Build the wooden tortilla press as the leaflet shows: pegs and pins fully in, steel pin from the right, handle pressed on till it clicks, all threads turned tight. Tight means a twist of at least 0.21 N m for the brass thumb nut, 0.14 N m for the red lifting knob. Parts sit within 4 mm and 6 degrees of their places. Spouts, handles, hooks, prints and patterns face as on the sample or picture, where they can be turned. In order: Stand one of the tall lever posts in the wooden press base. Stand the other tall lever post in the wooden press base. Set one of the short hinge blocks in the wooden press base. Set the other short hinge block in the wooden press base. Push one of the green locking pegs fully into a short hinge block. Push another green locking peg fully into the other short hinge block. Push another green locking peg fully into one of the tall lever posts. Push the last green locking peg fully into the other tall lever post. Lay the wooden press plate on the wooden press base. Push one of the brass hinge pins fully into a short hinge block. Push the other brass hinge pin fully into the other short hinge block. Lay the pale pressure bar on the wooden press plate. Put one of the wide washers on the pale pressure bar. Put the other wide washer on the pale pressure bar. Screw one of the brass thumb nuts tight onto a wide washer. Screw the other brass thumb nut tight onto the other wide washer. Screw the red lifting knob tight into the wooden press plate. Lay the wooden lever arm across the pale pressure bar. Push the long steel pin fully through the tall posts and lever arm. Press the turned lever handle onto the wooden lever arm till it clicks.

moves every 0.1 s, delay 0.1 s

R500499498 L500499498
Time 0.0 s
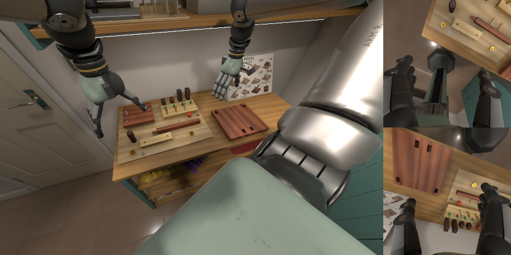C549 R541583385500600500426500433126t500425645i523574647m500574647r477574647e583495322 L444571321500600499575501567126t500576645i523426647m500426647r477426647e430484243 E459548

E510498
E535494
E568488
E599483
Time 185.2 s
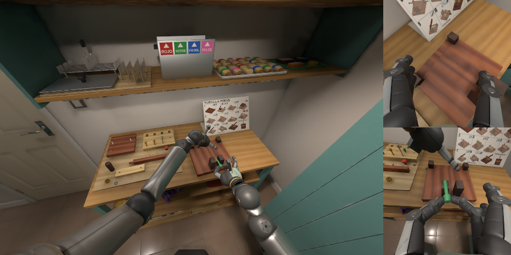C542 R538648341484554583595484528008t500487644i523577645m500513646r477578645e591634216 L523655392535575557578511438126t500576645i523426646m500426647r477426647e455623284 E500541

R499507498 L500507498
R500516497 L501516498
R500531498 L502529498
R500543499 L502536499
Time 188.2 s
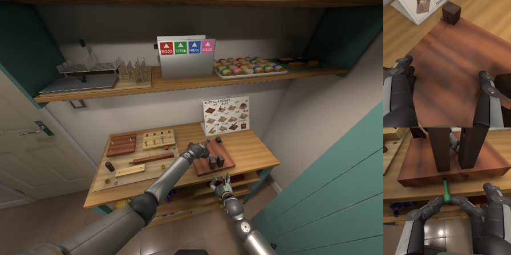C542 R539691344486556582598497519008t500487644i523577645m500513646r477578645e582637216 L525682391535575557578511438126t500576645i523426646m500426647r477426647e457623283 E500541

hold
L499499499
L499502499
L499504499
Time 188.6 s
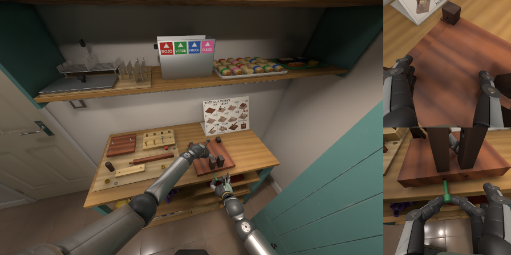C542 R539691344486556582598497519008t500487644i523577645m500513646r477578645e582637216 L525682391535575557578511438126t500576645i523426646m500426647r477426647e457623283 E500541

L499506499
L499508498500500500500
L499511498
L500513498
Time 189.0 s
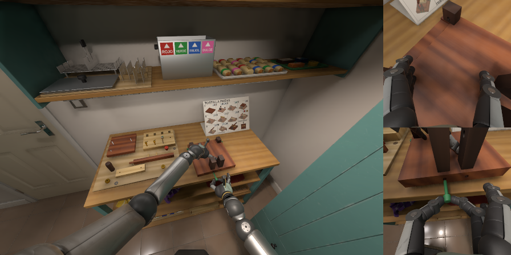C542 R539691344486556582598497519008t500487644i523577645m500513646r477578645e582637217 L526683392537574557578509438126t500577645i523426646m500426647r477426646e457623284 E500541

L499515498
L499516497t500497501
hold
Lr500502501
hold
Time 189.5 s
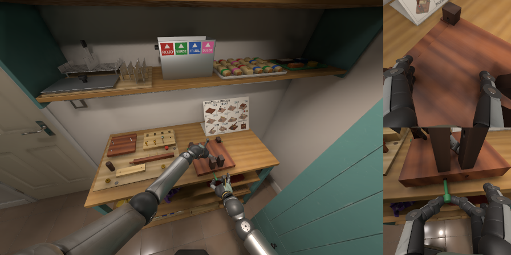C542 R539691345486556582598497519008t500487644i523577645m500513646r477578645e582637218 L526683393537573557577509437126t500577644i523426646m500426647r477424646e458622285 E500541

Lt500496501r500503502
Lr500504502
R500501502501499500500 L499517497t500496502
R501501504 Lr500505502
R501501505 L499518498
R500501505 Lt500495502r500506502
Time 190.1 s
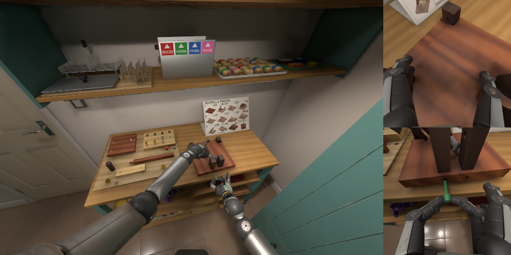C542 R539691346485555582598496520008t500487644i523577645m500513646r477578645e582637218 L526683393537573557577509437126t500577644i523426646m500426647r477424646e458622286 E500541

R499501505
R499500505 Lr500507502
R499500505 Lr500507503
R499500505 Lt500494503r500508503
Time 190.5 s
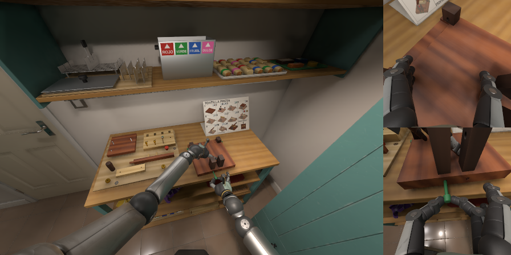C542 R539691347485555582598496520008t500487644i523577645m500513646r477578645e582638220 L526683393538573557577509437126t500577644i523426646m500426647r477424645e458622286 E500541

R499499507
R499499508 Lt500494503
Lt500493503r500509504
Lr500510504
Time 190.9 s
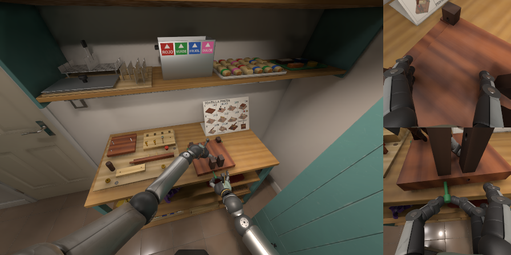C541 R538691349485555582598496520008t500487644i523577645m500513646r477578645e581638221 L526683393538573557577509437126t500577645i523426646m500426647r477424646e458622286 E500541

R500500502
hold
Lr500511504
Lt500492503
Lr500512504
hold
R501496502 L499513497501499502500r500513505
R501488500500500499500 L499504497503500501500
